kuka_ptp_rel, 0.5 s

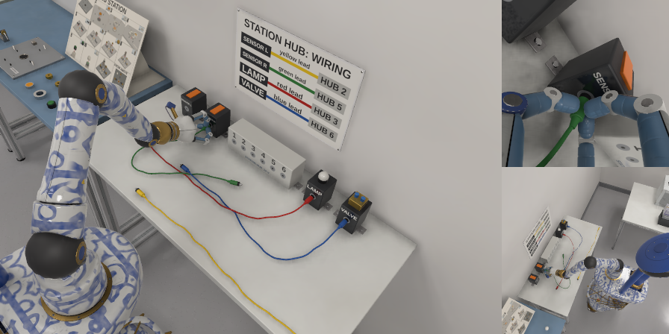R joints -39 47 -11 107 43 -41 48, 677 216 49, 92 -4 -39, 16 -87 46, 8, tips 0 -15 132, 6 4 129, -11 8 133. Torso joints 537. Base. Camera -17 -563 970, 53 43 -73, 68 -73 6

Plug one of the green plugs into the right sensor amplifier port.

PTP_REL {A1 -0.35, A2 -0.43, A3 0.15, A4 1.00, A5 0.12, A6 -0.63, A7 0.20}
GRIP(9.3)
SET_thumb({thumb_x 0.0, thumb_y -18.4, thumb_z 11.2})
SET_index({index_x 15.7, index_y 9.5, index_z 14.4})
SET_middle({middle_x -22.0, middle_y 13.6, middle_z 20.7})
SET_base({forward 0.3, left 0.0, turn_left -0.03})
